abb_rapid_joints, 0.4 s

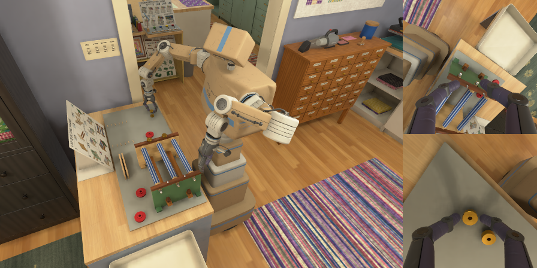R joints 91 61 -125 86 -55 2 -12, 350 -483 27, 0 0 -100, -63 78 0, 33, tips 0 -24 146, 0 25 146. L joints 149 57 -122 132 -81 25 16, 319 352 319, 17 0 -99, 79 60 14, 34, tips 0 26 146, 0 -25 147. Torso joints 510. Base. Camera 622 923 1116, -32 -65 -69, -91 42 3
T_ROB_R: MoveAbsJ [91.1,60.7,-125.2,86.5,-54.9,2.0,-12.4], vmax, fine, tool0;
T_ROB_R: g_MoveTo 32.8;
T_ROB_R: Set_thumb [0.0,-24.5,145.6];
T_ROB_R: Set_index [0.0,25.0,146.3];
T_ROB_L: MoveAbsJ [149.5,57.2,-122.3,131.7,-81.2,24.9,16.1], vmax, fine, tool0;
T_ROB_L: g_MoveTo 34.5;
T_ROB_L: Set_thumb [0.0,26.1,145.9];
T_ROB_L: Set_index [0.0,-25.0,146.6];
Set_torso [510.2];
Set_base [0.0,0.0,0.0];

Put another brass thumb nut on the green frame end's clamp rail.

T_ROB_R: g_MoveTo 9.6;
T_ROB_R: Set_thumb [0.0,-17.3,145.6];
T_ROB_R: Set_index [0.0,18.1,146.3];
T_ROB_L: Set_index [0.0,-24.8,146.6];
